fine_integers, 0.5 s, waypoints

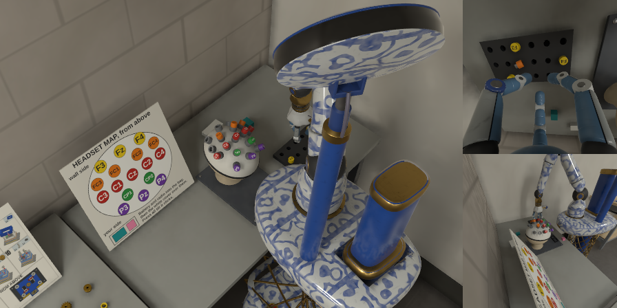R 340 -194 865, -2 -11 -99, 48 87 -10, 32, tips 0 -24 147, 20 12 147, -21 12 147. Base. Camera -493 748 2331, 49 -37 -79, -61 -79 -1
33990,-19415,86488,7678,30288,-1740,3175,0,-2383,14686,2040,1177,14676,-2093,1222,14686,0,0,0

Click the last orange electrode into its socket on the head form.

34064,-26357,80083,9572,29914,-72,3222,0,-2356,14685,2067,1183,14673,-2112,1245,14684,-12,8,-3
